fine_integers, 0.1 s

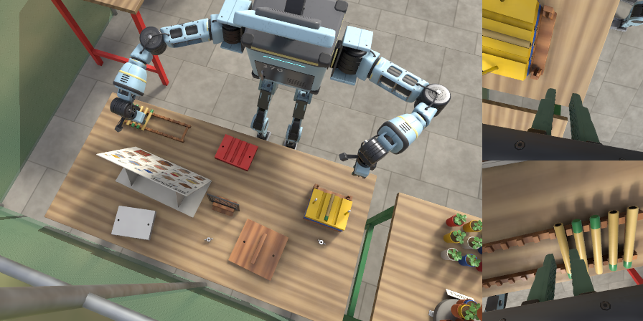R 438 -599 80, -19 0 -98, -2 -100 0, 19. L 422 399 224, 1 -1 -100, -100 -1 -1, 20. Base. Camera 955 138 1540, -31 -14 -94, -32 95 -3
43826,-59930,7954,31249,-394,-3062,1921,42162,39941,22433,-22252,22139,-212,1974,0,0,0

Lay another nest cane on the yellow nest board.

43404,-59960,7154,31262,-377,-3071,1921,42180,39935,22423,-22248,22146,-206,1974,16,-12,-3
